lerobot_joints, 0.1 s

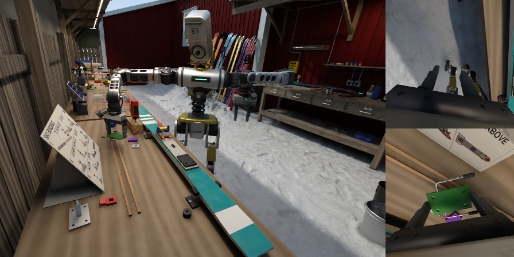R joints 64 86 -80 104 -96 74 35, 357 -448 88, 0 0 -100, -28 -96 0, 95. L joints 105 59 -97 121 -81 91 -118, 370 222 234, 0 0 -100, 0 -100 0, 50. Torso joints 458. Base. Camera 1296 -3 515, -93 -2 -36, -5 100 6
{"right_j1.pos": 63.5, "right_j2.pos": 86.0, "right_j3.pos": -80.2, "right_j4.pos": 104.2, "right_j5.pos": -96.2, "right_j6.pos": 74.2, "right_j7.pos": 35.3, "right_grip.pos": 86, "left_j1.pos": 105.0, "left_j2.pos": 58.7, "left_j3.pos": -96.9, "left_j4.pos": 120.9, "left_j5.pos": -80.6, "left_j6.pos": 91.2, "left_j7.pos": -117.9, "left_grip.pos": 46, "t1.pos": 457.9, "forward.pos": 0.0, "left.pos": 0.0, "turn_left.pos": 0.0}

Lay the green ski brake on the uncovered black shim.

{"right_j1.pos": 72.3, "right_j2.pos": 79.5, "right_j3.pos": -86.5, "right_j4.pos": 105.7, "right_j5.pos": -97.1, "right_j6.pos": 77.2, "right_j7.pos": 25.4, "right_grip.pos": 77, "left_j1.pos": 104.9, "left_j2.pos": 58.8, "left_j3.pos": -96.9, "left_j4.pos": 121.0, "left_j5.pos": -80.6, "left_j6.pos": 91.1, "left_j7.pos": -117.9, "left_grip.pos": 46, "t1.pos": 458.4, "forward.pos": 0.0, "left.pos": 0.0, "turn_left.pos": 0.0}
